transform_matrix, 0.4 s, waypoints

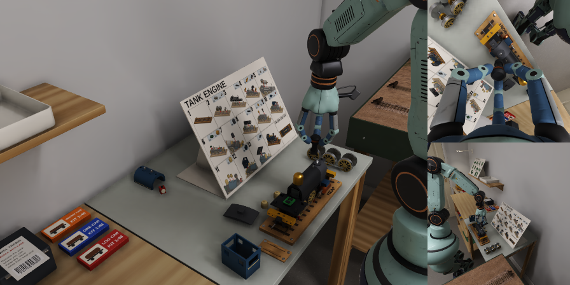R 195 -246 187, 2 -1 -100, 5 100 -1, 23, tips 0 -20 146, 16 9 146, -17 9 146. Base. Camera 191 708 744, 24 -82 -52, -96 -26 -3
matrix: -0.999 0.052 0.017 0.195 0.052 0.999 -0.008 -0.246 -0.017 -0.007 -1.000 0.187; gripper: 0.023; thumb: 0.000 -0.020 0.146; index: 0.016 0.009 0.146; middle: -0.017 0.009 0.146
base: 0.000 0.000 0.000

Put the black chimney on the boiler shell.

matrix: -0.985 -0.175 0.011 0.185 -0.175 0.985 -0.009 -0.245 -0.009 -0.011 -1.000 0.178; gripper: 0.008; thumb: 0.000 -0.010 0.142; index: 0.003 0.002 0.139; middle: -0.003 0.002 0.139
